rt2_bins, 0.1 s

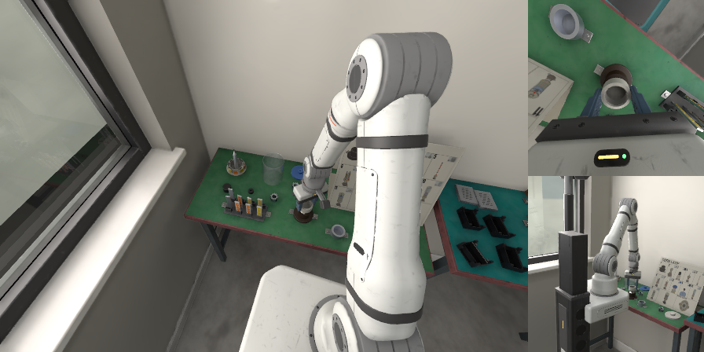R 433 145 828, 0 -1 -100, -65 76 0, 50. Base. Camera -5 172 1547, 58 18 -80, 30 -95 0

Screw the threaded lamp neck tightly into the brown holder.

0 128 128 128 128 128 128 152 128 128 128
